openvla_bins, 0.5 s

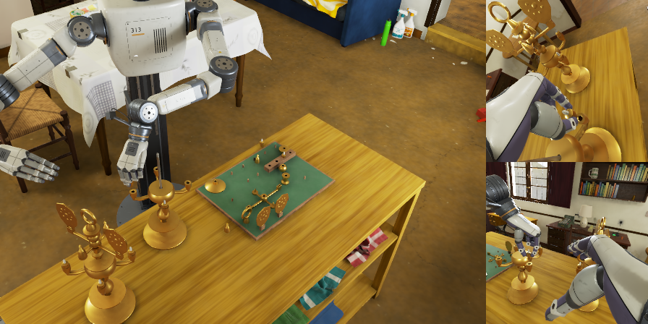R -575 17 1416, 61 40 68, 72 7 -69, 96, tips 15 -12 123, 21 106 124, 4 106 125, -13 107 122, -28 104 102. L -349 57 1507, -4 74 67, 27 -63 72, 5, tips 15 -32 124, 16 -60 126, 6 -44 65, -10 -43 57, -22 -41 52. Base. Camera 2156, 4 -75 -66

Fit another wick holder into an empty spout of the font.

128 128 128 128 128 128 255 128 128 128 128 128 128 128 128 128 128 128 128 128 128 128 128 131 130 128 128 128 0 128 128 128 128 128 128 128 128 128 128 128 128 128 128 128 128 128 128
